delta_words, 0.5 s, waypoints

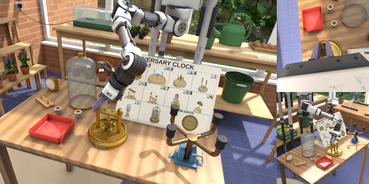R -118 429 633, -57 82 9, 16 0 99, 18. Base. Camera 567, 4 50 87, 100 -9 0

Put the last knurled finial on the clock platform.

R left 1 down 1 near 1 ccw 1 open 11 B500500500
